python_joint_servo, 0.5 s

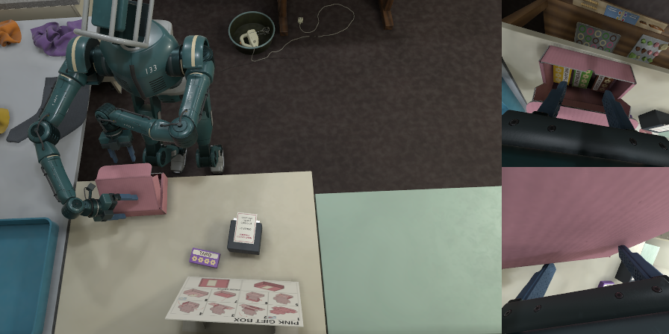R joints 82 23 -92 55 131 -76 -12, 551 -55 100, -24 63 -73, -48 58 66, 104. L joints 95 -2 -93 107 69 -98 115, 372 -79 157, 45 6 -89, -11 99 1, 60. Torso joints 363. Base. Camera 929 513 1512, -36 -7 -93, -4 100 -5
right.servo_j([1.437, 0.395, -1.614, 0.958, 2.279, -1.325, -0.201])
right.gripper.move(0.104)
left.servo_j([1.655, -0.035, -1.619, 1.876, 1.210, -1.709, 2.000])
left.gripper.move(0.060)
torso.move(0.363)
base.move(0.000, 0.000, 0.000)

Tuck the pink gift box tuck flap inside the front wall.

right.servo_j([1.429, 0.555, -1.611, 1.278, 2.140, -1.069, -0.208])
left.servo_j([1.654, -0.036, -1.620, 1.876, 1.209, -1.709, 1.999])
